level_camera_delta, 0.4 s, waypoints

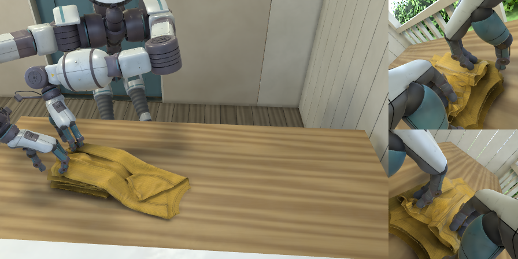R -483 854 850, 8 100 -1, 100 -8 -1, 50, tips 22 23 153, 30 93 154, 5 93 154. L -459 856 976, 6 100 -4, -73 7 68, 50, tips 21 -22 153, 30 -93 155, 6 -93 154. Base. Camera 944, 0 63 77, 100 0 0

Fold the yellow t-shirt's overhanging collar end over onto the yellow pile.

R509460496501504501501t500499500i500500500m500499500 L515460494501532500501t500500500i500500500m500500500 B500500500
